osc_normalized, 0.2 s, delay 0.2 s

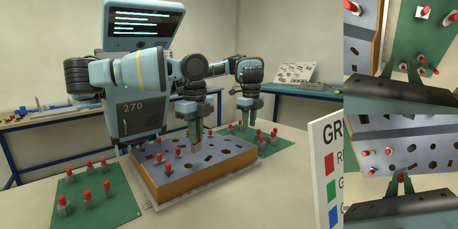R 550 18 153, -1 1 -100, -15 99 1, 15. L 480 342 100, 0 0 -100, -1 100 0, 34. Base. Camera 945 -258 378, -85 43 -29, 47 88 -7

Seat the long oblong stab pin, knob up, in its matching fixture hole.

[0.002, 0.072, -0.072, -0.003, 0.006, 0.034, 0.80, -0.003, 0.138, -0.054, 0.014, 0.006, 0.059, 0.38, 0.000, 0.000, 0.000]
